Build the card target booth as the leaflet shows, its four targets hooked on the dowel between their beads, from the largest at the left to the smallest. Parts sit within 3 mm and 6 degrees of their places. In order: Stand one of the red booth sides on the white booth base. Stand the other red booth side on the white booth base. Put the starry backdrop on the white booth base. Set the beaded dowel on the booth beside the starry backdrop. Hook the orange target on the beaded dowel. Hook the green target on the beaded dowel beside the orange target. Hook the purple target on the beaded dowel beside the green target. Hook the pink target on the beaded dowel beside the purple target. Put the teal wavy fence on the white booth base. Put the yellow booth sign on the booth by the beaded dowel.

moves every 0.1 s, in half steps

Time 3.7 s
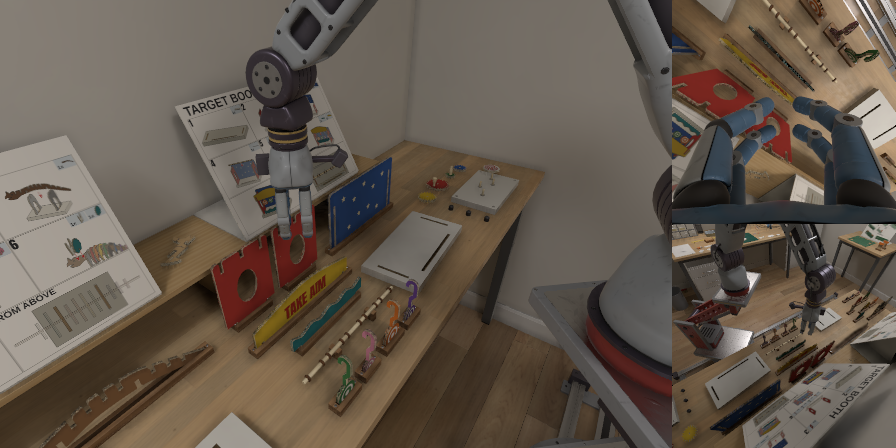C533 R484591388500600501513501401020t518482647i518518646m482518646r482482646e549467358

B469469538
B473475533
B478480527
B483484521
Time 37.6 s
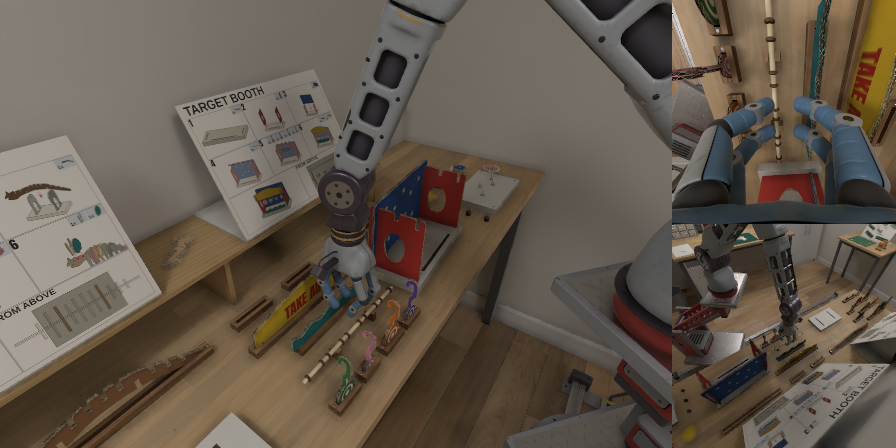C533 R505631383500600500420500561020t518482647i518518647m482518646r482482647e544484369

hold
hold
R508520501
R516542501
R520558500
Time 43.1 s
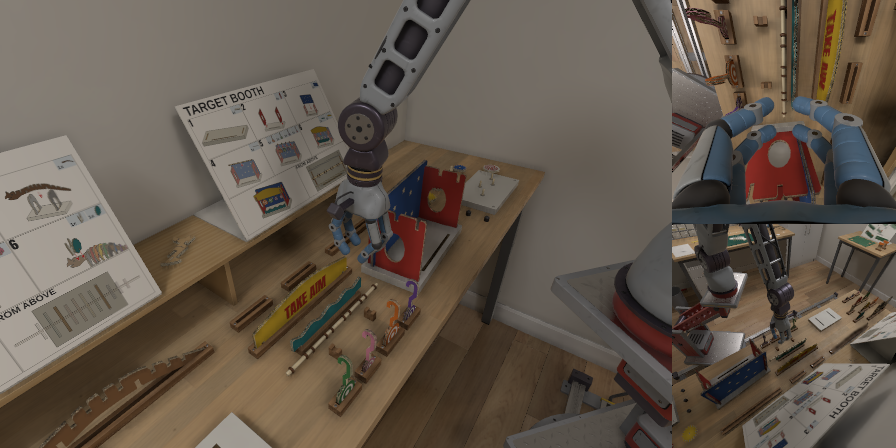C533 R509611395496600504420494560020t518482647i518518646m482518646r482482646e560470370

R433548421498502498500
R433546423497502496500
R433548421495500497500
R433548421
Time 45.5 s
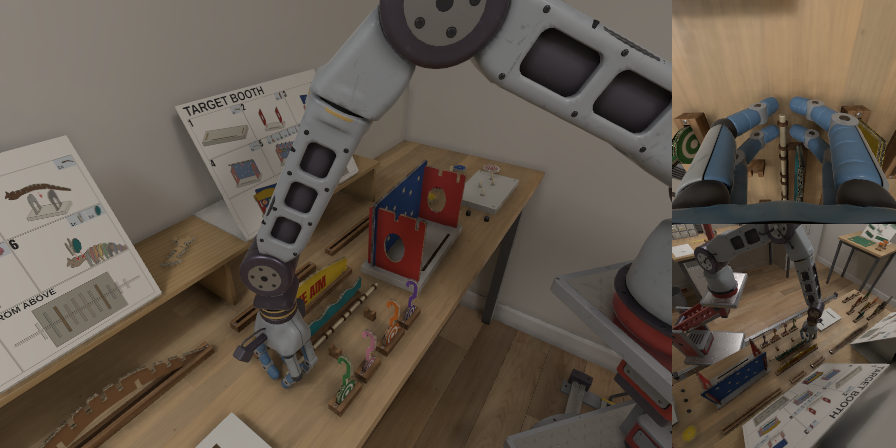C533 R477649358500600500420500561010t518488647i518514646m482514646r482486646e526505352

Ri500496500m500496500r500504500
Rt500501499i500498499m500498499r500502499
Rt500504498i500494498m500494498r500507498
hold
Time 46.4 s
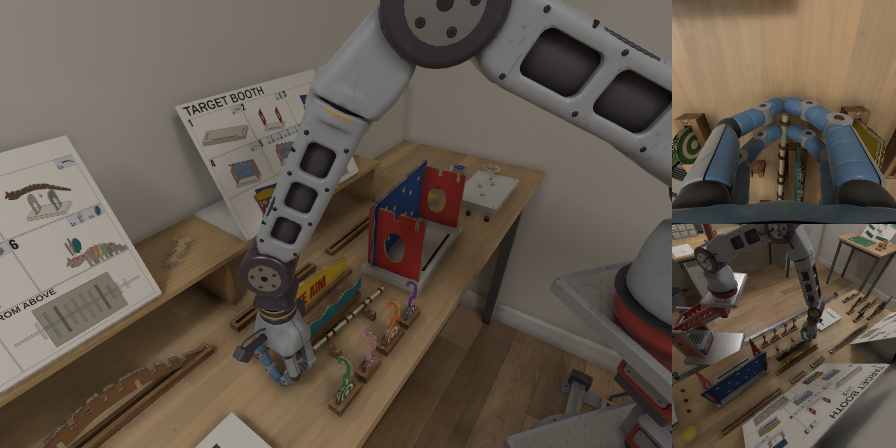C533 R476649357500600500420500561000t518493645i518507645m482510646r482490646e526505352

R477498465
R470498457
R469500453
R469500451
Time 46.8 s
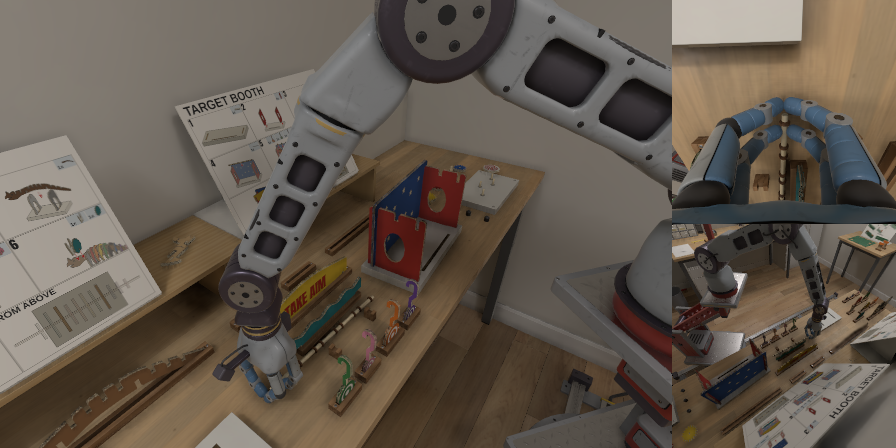C533 R471648349500600500420500561000t518493645i518507645m482510646r482490646e524507346

R471500454
R475500462
R484500477
R492500489
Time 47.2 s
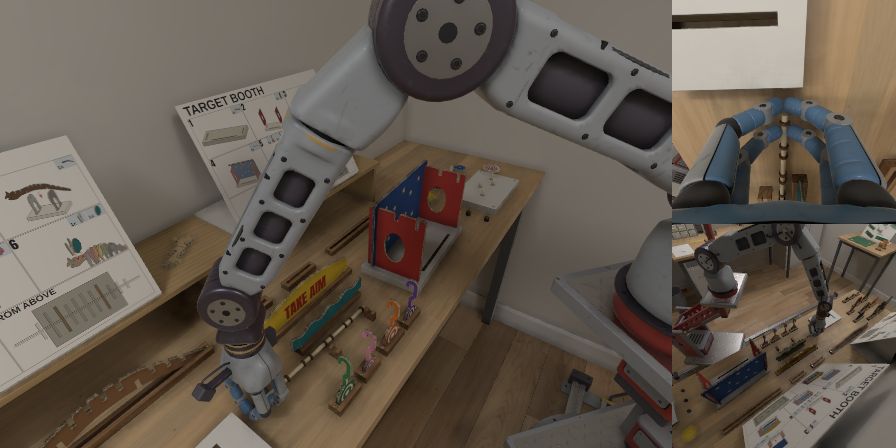C533 R466648342500600500420500561000t518493645i518507645m482510646r482490646e523510341

R497500496t500499500i500499500m500497499r500503499
Rt500495501i500504501m500501500r500499500
Rt500491501i500509501m500506500r500494500
Rt500490501i500510501m500507500r500492500
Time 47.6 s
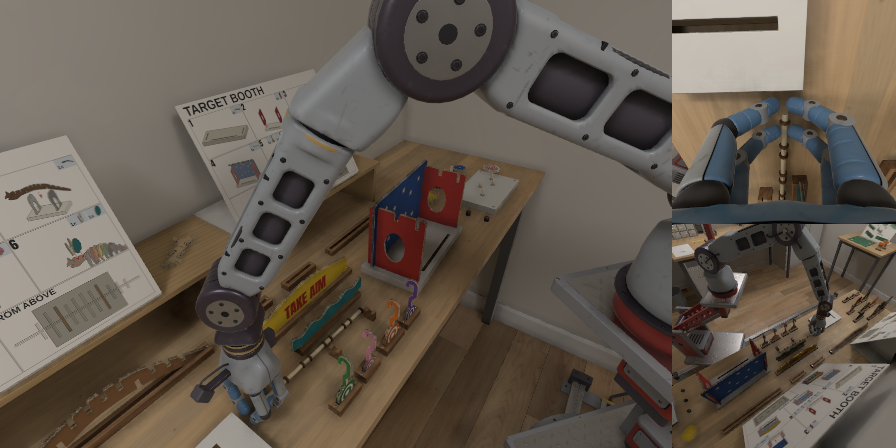C533 R466648342500600500420500561010t518487646i518513646m482513646r482487646e523510341

Ri500507501
Rm500504501
hold
hold
R500492502i500501500
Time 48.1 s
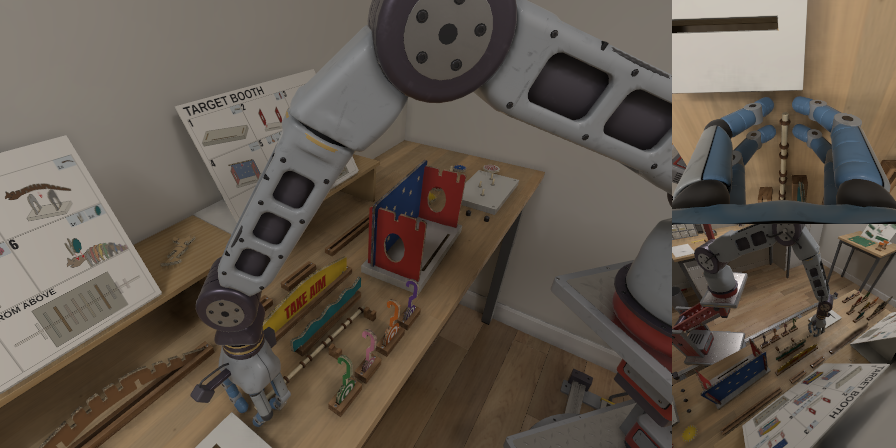C533 R466648342500600500420500561019t518482647i518517646m482518647r482482646e523510341

R503476504
R508470513
R519476525500502500500
R532488541500504498500
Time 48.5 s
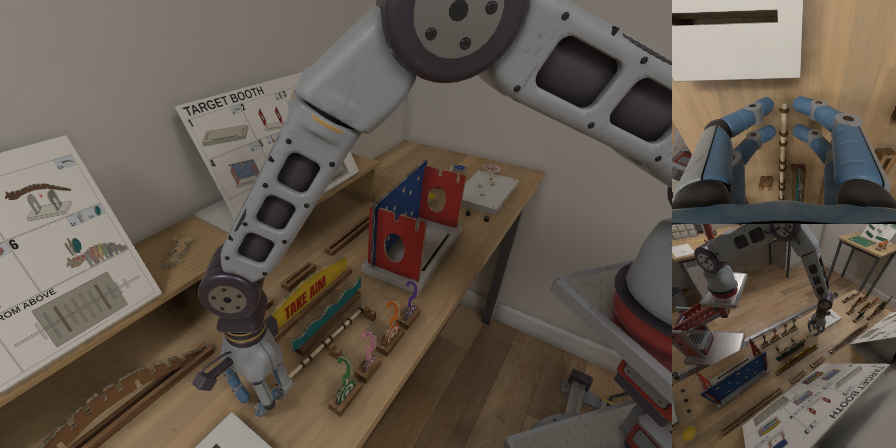C533 R468644345500600500421499561020t518482647i518518646m482518647r482482646e525506343

R542494553
R543498557500504500500
R535498547500504500500
R521498529
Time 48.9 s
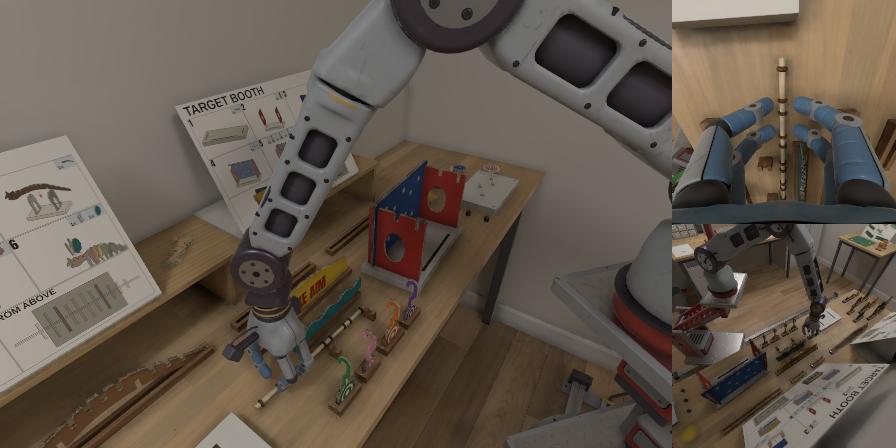C533 R476643355500600500422500563020t518482647i518518646m482518647r482482646e528501349

R510500512
hold
hold
R500500500
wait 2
R502512500500502500500
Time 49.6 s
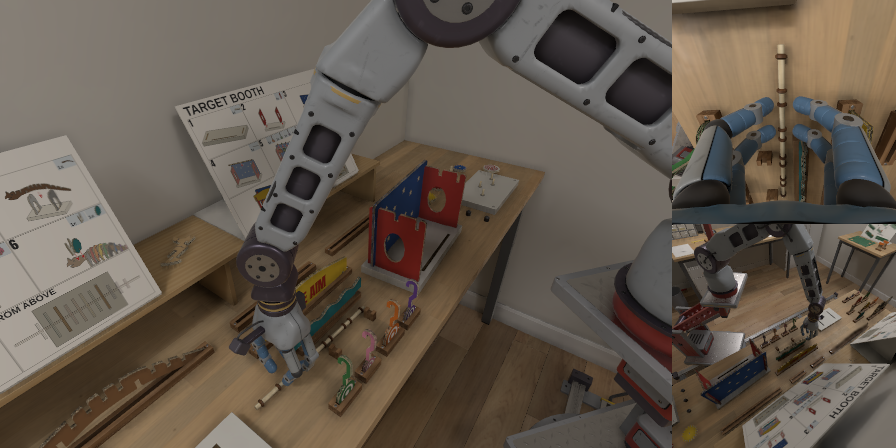C533 R477643356500600500423500563020t518482647i518518646m482518647r482482646e528501350

R504526501t500502500i500499500m500498500r500501500
R504532501500502500500t500505500i500495500m500494500r500504500
R502526502
R502514500t500505500i500495500m500494500r500504500
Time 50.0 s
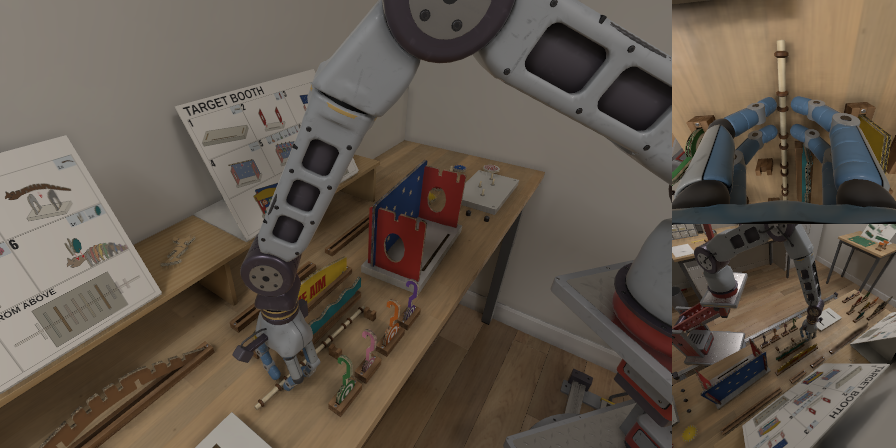C533 R478648356500600500423500564013t518486647i518515647m482514647r482484646e526504351

R502506500t500505500i500495500m500495500r500504500
Rm500497500r500504500
R500502500t500501500i500499500m500498499r500501500
Rt500504498i500494498m500493497r500505498
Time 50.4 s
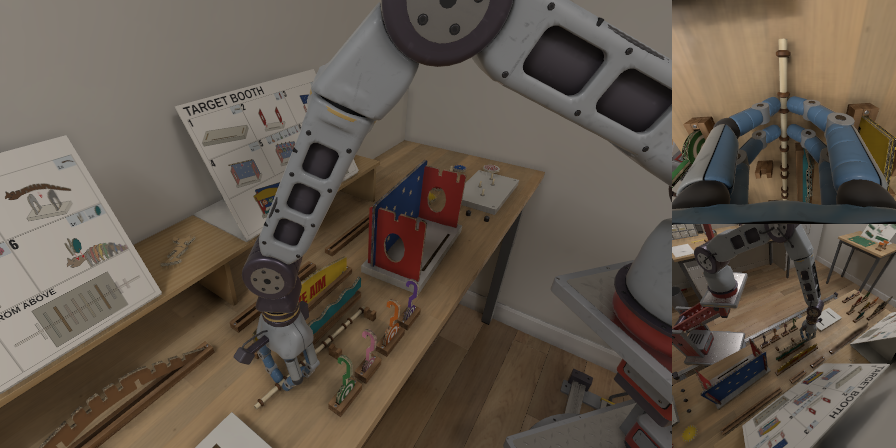C533 R478649356500600500423500564006t518489647i518511647m482511647r482488646e526505351

Rt500505497i500492496m500491496r500507497
Rt500506498i500492497m500491497r500507497
R500496500
R500486500m500493498
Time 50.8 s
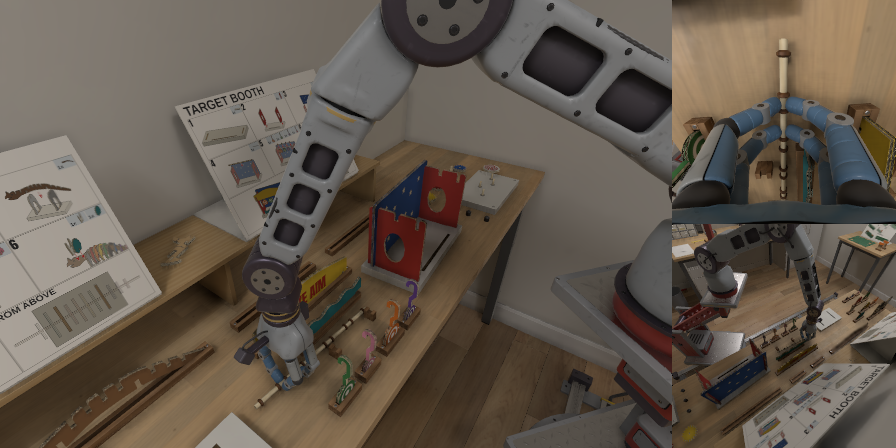C533 R478649356500600500423500564003t518490646i518510646m482508646r482489646e526505351

R500472500
R500458500
R500452500
R500452500t500497501i500503502m500504501r500498502
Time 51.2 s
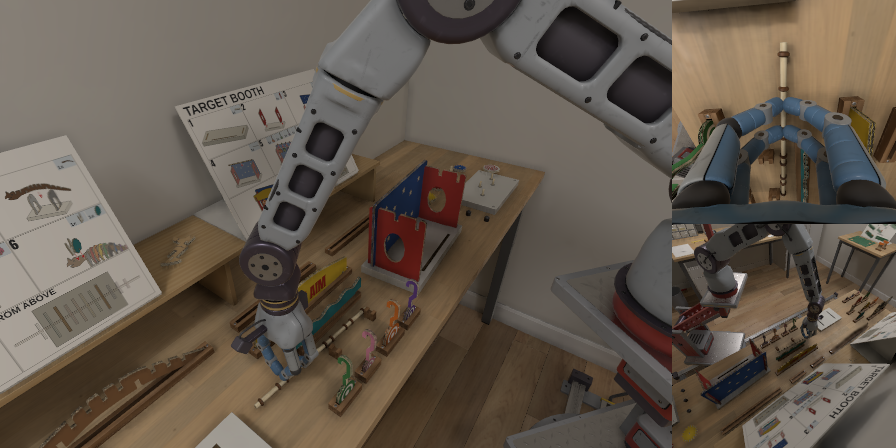C533 R478641356500600500423500564000t518493646i518506645m482505645r482492644e529499350

R500466500
R498482500
R498496500
hold
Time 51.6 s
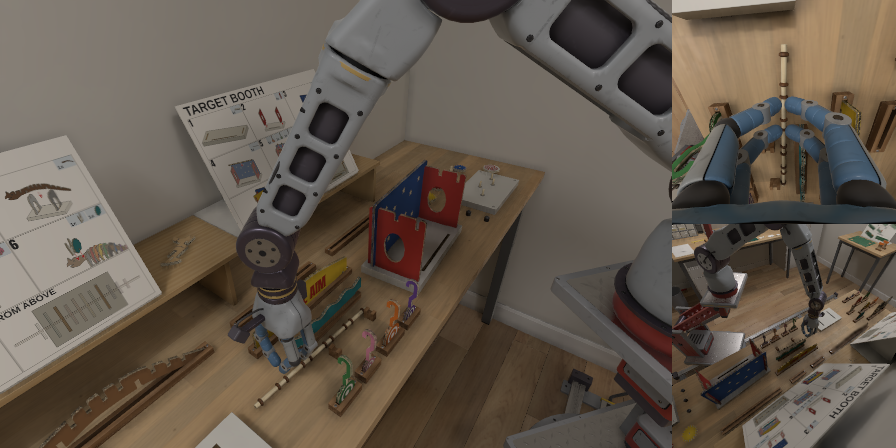C533 R478637357500600500423500564003t518490647i518509647m482509646r482490646e531496350

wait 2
R500512500500502500500t500496500i500504500m500504500r500497500
R500526500t500493500i500508500m500508500r500493500
R500534502500504500500t500493500i500508500m500508500r500492500
R498534502t500495500
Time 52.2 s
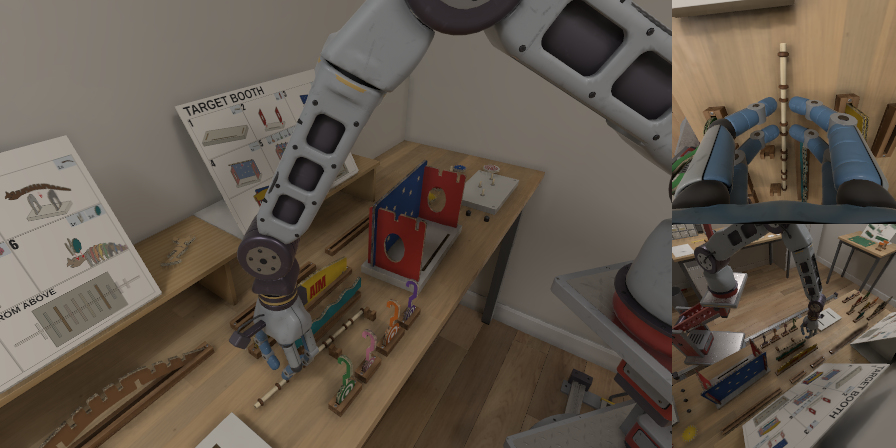C533 R478641357500600500424500565015t518484647i518515647m482515646r482485646e529499351

R500534502r500497500
R500532500t500502500i500497500m500499500r500502500
R500528500t500505500i500495500m500496500r500505500
R498524500i500495500
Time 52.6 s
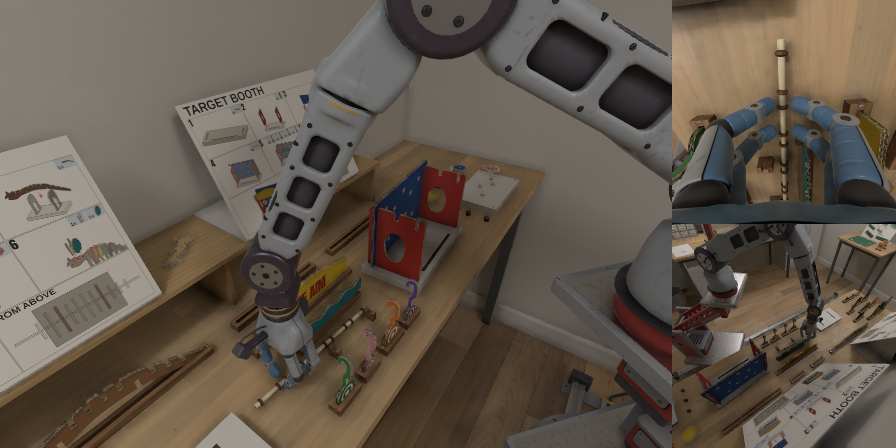C533 R478647357500600500425500566014t518485647i518515647m482516646r482484646e526504351

R500514500t500505500i500495500m500496500r500505500
Rt500504500i500496500m500496500r500505500
Rt500501499i500498499m500499499r500502499
Rt500504498i500493497m500494498r500506498
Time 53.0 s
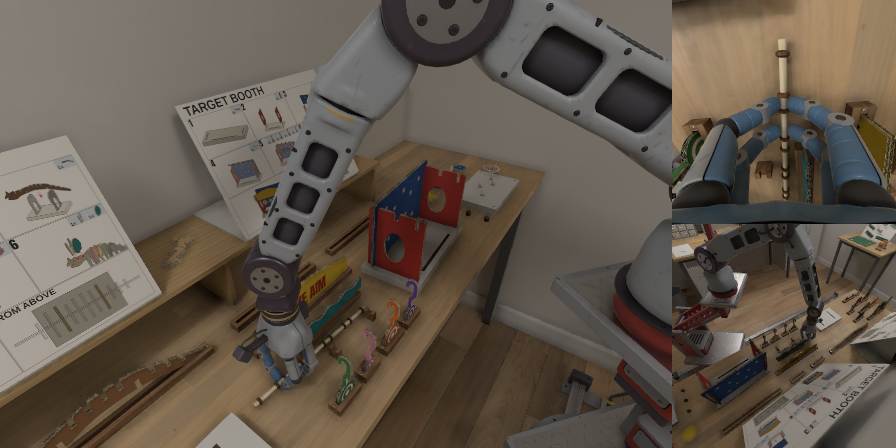C533 R478649357500600500425500566006t518489647i518511647m482512646r482489646e526505351

hold
Ri500495498
hold
R493500495500502500500
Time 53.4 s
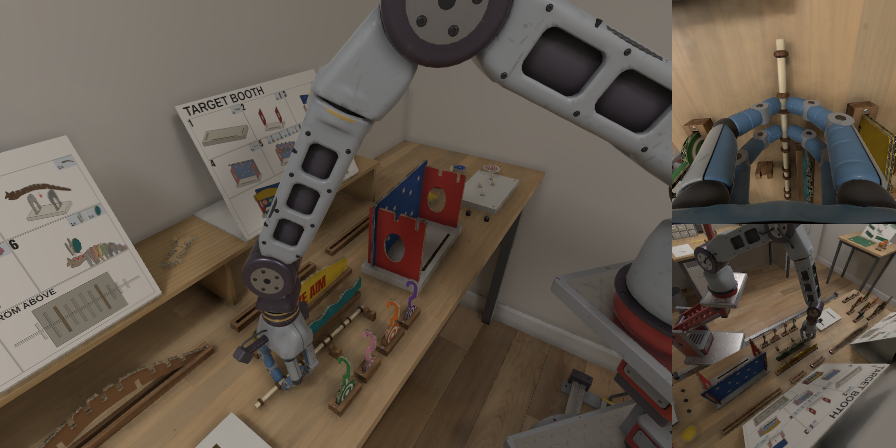C533 R478649357500600500425500566004t518490646i518510646m482510646r482490646e526505351

R479500487500506500500
R468500479500510500500
R461500477500516500500
R461500475500518500500
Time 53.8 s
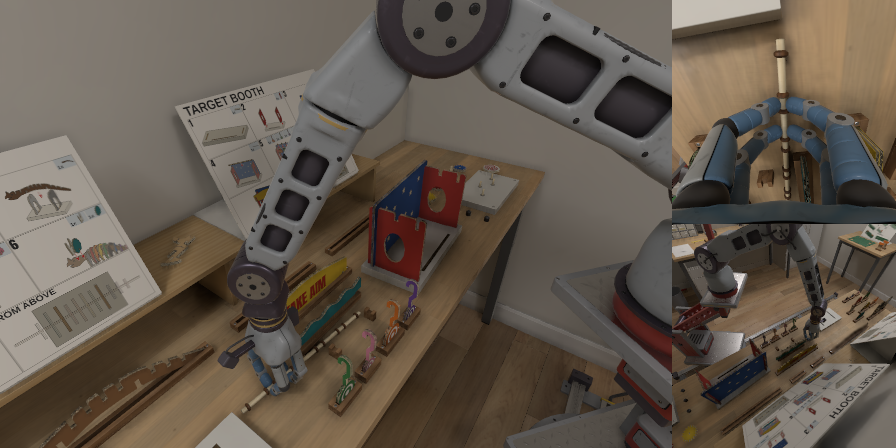C533 R472649353500600500429500571004t518490646i518510646m482510646r482490646e524507349

R460500473500516500500
R464500472500512500500
R467500475
R476500482
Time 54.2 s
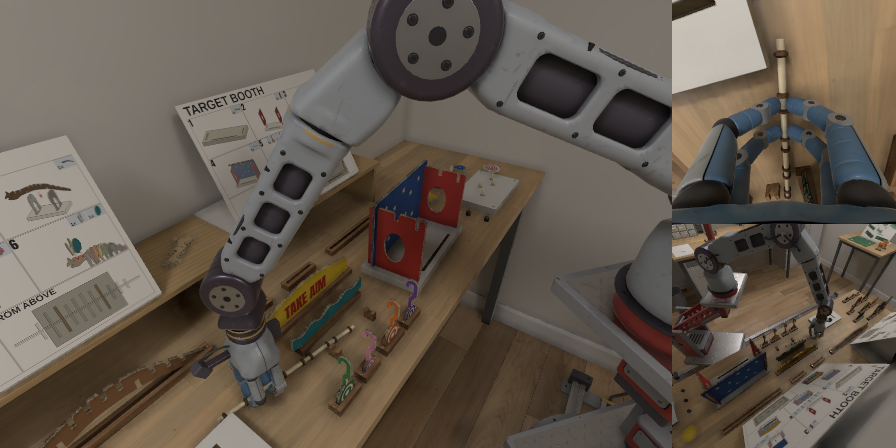C533 R465649348500600500436500577004t518490646i518510646m482510646r482490646e522511345

R486500490
Rt500501499i500498499m500498499r500502499
Rt499500500i500499500m500499500r500501500
Rt500499500i500501500m500501500r500499500
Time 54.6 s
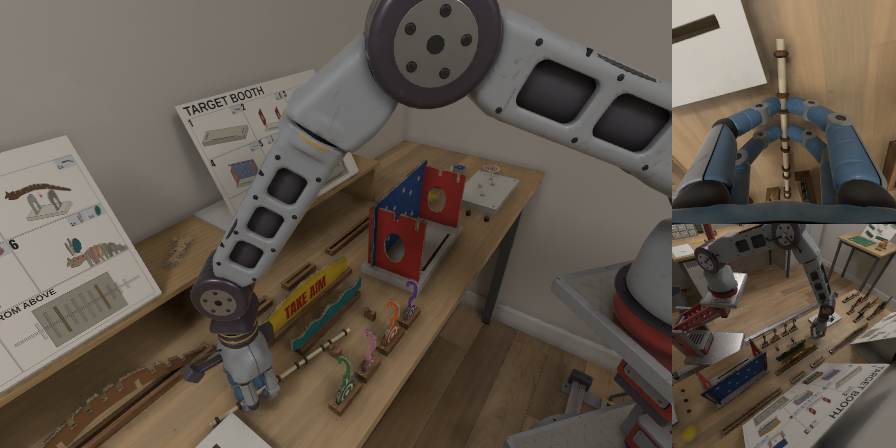C533 R463649347500600500436500577005t518489646i518510646m482511646r482490646e522512344

Rm500501500
Rt500499500i500501500m500502500r500499500
Rt500498500i500502500r500498500
Rt500496500i500505500m500504500r500495500
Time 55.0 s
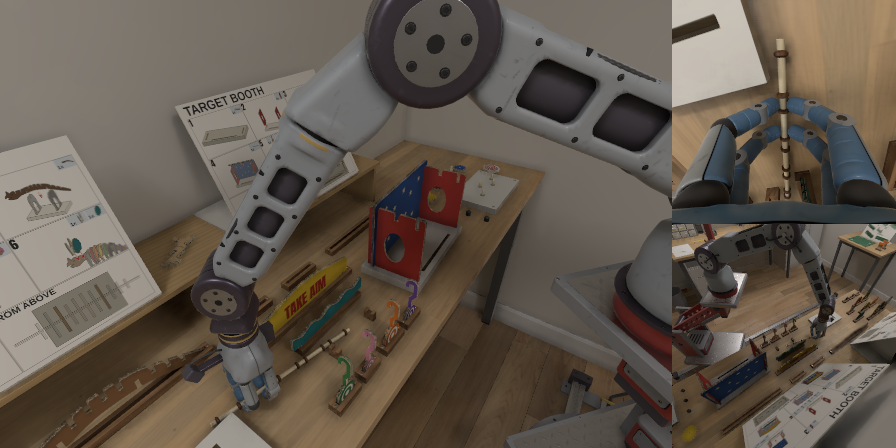C533 R463649347500600500436500577008t518488646i518511646m482512646r482489646e522512344

Ri500505500r500495500
hold
Ri500501500r500499500
R500494500
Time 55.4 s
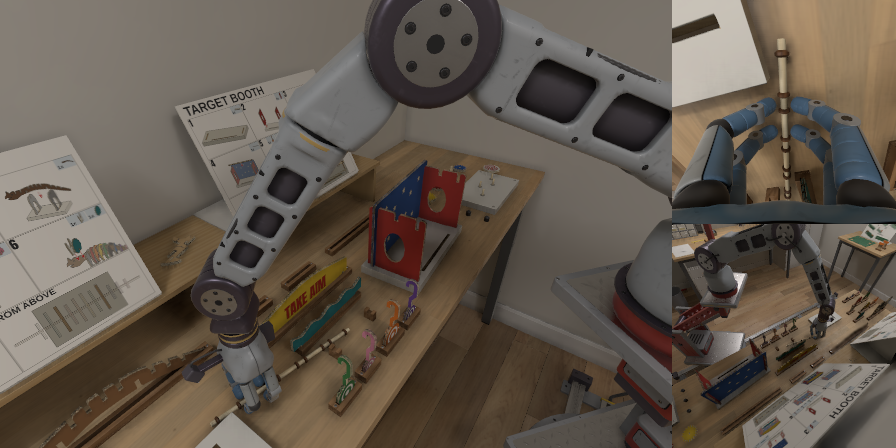C533 R463649347500600500436500577015t518484646i518516646m482516646r482484646e522512344

R502480500
R507472507t500499500i500501500m500501500r500499500
R517474517t500498500r500498500
R529484527i500502501m500502501
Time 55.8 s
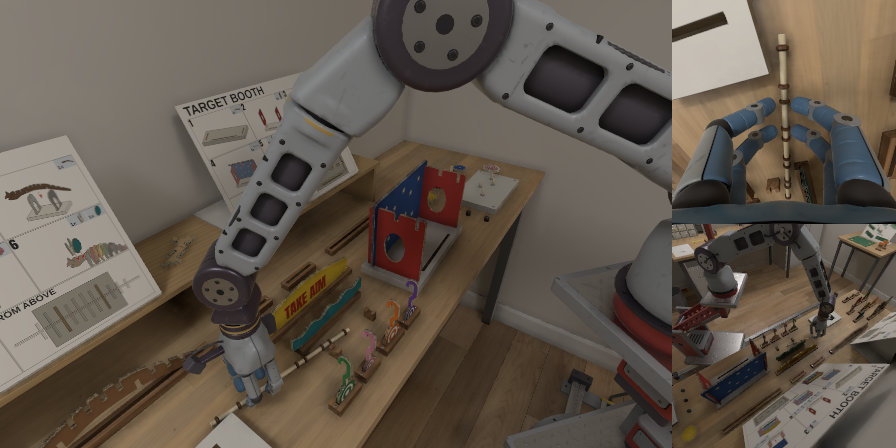C533 R465645349500600500436500577017t518484646i518516646m482516646r482484646e524508345

R541488535t500499501
R543494537
R534496532
R522498518
